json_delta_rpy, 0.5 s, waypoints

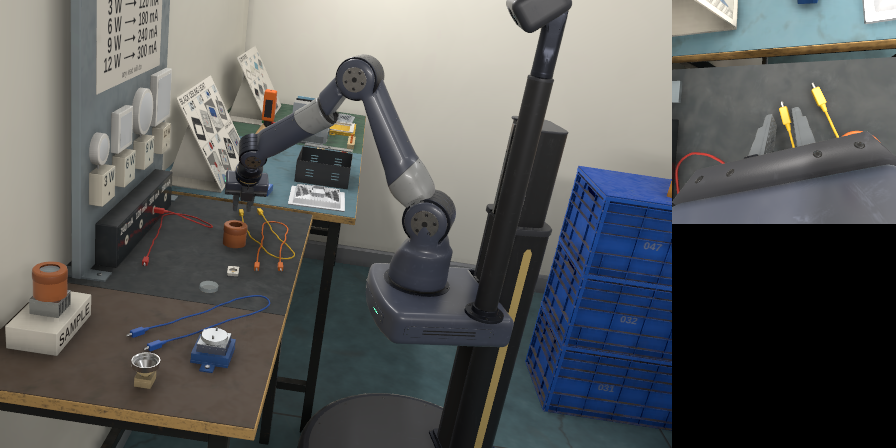R 483 -324 29, 3 -51 -86, -100 -6 -1, 26. Base. Camera 595 1465 704, -19 -91 -36, -98 16 13

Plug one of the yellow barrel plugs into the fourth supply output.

{"arm": {"position": {"x": 0.6, "y": -0.3, "z": -18.0}}, "base": {"forward": 0.2, "left": 0.0, "turn_left": 0.0}}
